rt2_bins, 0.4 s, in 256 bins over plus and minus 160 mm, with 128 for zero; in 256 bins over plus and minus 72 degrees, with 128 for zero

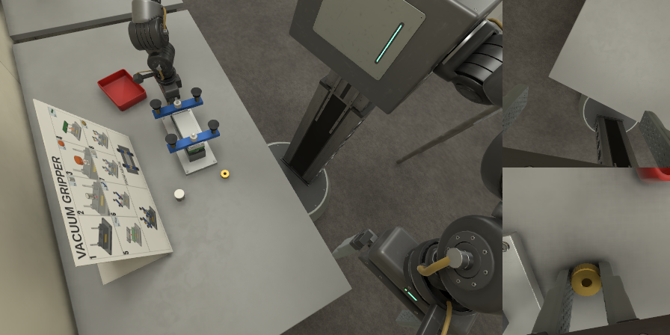R 412 -401 14, 0 0 -100, -27 -96 0, 26. L 533 342 434, 0 0 -100, 0 -100 0, 110. Base. Camera 714 206 840, -38 -25 -89, -73 67 12

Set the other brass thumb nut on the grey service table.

0 128 128 128 128 128 128 161 128 128 128 128 128 128 0 128 128 128
